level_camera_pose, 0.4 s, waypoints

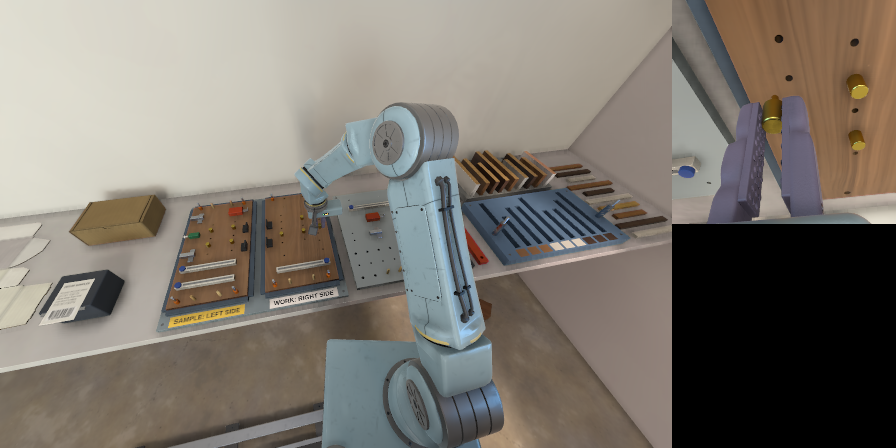R -59 582 495, 0 100 1, -98 0 -18, 11. Base. Head 2 49. Camera 655, 0 76 65, 100 0 0
R485645374500600501402500482011 B500500500 E500500

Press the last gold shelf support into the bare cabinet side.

R458648386499600500402499482000
